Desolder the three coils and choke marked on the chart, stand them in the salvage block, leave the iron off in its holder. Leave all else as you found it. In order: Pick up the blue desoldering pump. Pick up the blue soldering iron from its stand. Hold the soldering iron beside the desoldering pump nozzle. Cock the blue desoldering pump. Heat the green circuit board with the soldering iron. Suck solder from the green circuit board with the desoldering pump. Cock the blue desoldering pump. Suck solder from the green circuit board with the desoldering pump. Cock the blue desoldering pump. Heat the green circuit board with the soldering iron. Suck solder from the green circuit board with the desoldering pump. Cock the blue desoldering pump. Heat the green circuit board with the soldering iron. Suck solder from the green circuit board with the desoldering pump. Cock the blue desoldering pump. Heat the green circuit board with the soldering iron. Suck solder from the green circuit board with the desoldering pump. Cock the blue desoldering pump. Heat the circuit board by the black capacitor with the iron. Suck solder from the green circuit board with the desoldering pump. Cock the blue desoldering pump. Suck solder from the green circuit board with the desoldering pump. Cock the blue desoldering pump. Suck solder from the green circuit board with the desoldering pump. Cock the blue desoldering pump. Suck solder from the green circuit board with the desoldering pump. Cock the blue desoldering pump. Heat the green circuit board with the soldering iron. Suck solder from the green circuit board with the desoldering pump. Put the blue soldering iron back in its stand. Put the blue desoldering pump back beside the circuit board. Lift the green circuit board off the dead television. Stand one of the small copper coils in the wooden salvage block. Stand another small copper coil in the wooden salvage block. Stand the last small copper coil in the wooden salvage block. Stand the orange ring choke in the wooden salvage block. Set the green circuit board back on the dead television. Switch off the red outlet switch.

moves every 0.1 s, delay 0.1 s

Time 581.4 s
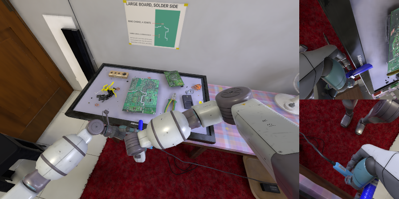C552 R488698312509572568490569428012t519542653i530574654m506575654e579593316 L480678323600500498500400499027t521464652i530416654m506419655e371630224 E500552

hold
L500501501m500499500
hold
hold
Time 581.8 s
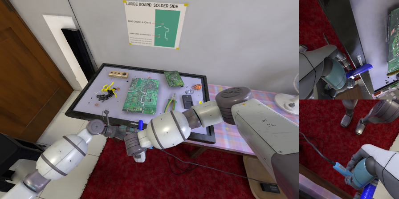C552 R488698312509572568490569428012t519542653i530574654m506575654e579593316 L480678323600500498500400499029t521466653i530417654m506418655e371630224 E500552

Lt500496500i500501501m500504500
L500501501t500495500i500502501m500505500
L499501501t500495500i500504501m500506500
Lt501500500i500501500m500506500
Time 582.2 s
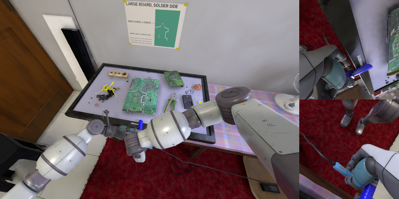C552 R488698312509572568490569428012t519542653i530574654m506575654e579593316 L480678323600500498500400499024t521464654i530418655m506422655e371630224 E500552

Lt501498499i500502499m500501499
Lt501494499i500504499m500501499
hold
hold
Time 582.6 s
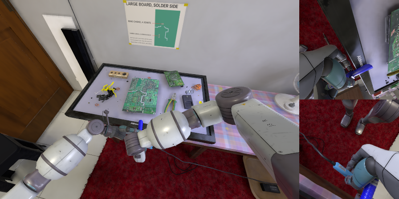C552 R488698312509573568490569428012t519542653i530574654m506575654e579593316 L480678323600500498500400499023t521464654i530419655m506423655e371630224 E500552

hold
hold
R501501500
R501501491
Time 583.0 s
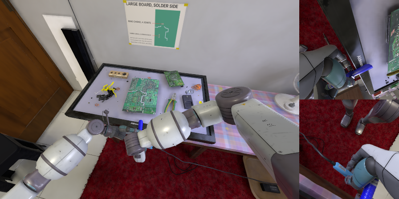C552 R488698312509572568490569428012t519542653i530574654m506575654e579593316 L480678323600500498500400499022t521463654i530419655m506422655e371630224 E500552

R501501486 L500501501
R500500484
R500499488
hold
